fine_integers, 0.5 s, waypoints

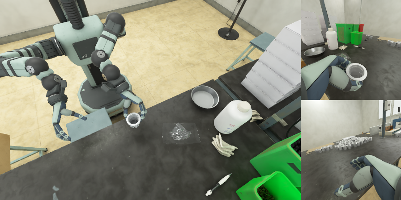R 659 -164 895, 70 52 -50, 60 -80 -1, 76, tips 13 -5 104, 17 84 105, 3 84 105, -11 84 102. L 713 47 878, 65 -39 -65, -51 -86 0, 42, tips 13 -13 105, 18 -68 105, 3 -66 105, -11 -60 102. Camera 968 -20 1428, -46 26 -85, 46 89 1
65868,-16364,89500,-23468,-7707,-13606,7608,1259,-505,10420,1735,8368,10527,308,8359,10517,-1080,8403,10219,71295,4740,87762,25763,-6962,11832,4180,1256,-1258,10462,1790,-6802,10550,292,-6594,10527,-1058,-6040,10228

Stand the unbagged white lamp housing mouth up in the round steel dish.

65854,-16301,89524,-23471,-7715,-13609,7641,1266,-492,10424,1736,8310,10524,304,8338,10518,-1084,8385,10222,71397,24915,89238,27232,-3755,12495,2685,1440,-3414,10048,1702,-5317,10348,326,-5742,10330,-1061,-6034,10231
